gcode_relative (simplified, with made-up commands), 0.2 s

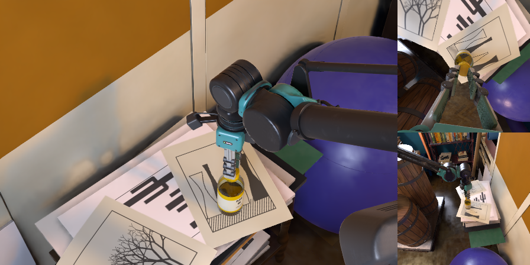R 94 677 785, 0 0 -100, 81 58 0, 20. Camera -405 69 1937, 34 50 -80, 81 -58 -2

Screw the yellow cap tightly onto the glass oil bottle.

G91 G1 X0.1 Y-0.8 Z-5.4 A0.0 B-0.2 C-1.7 S19.1
